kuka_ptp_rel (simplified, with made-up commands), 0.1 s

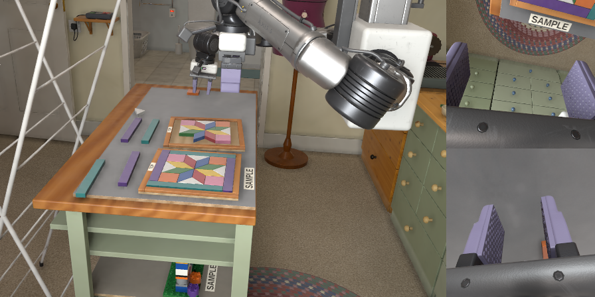R joints 83 57 -85 107 83 -87 -38, 515 -298 927, 8 1 -100, 100 -3 8, 40. L joints 115 68 -87 111 110 -111 47, 419 368 1156, 0 0 -100, 0 -100 0, 94. Torso joints 269. Base. Camera 431 1311 1419, 0 -91 -41, -100 -2 5

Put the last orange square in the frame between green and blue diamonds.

R: PTP_REL {A1 1.22, A2 0.87, A3 -1.53, A4 -3.07, A5 0.82, A6 0.47, A7 -3.65}
L: PTP_REL {A1 0.14, A2 -0.11, A3 0.06, A4 -0.19, A5 0.09, A6 -0.17, A7 -0.03}
SET_torso({t1 -1.5})
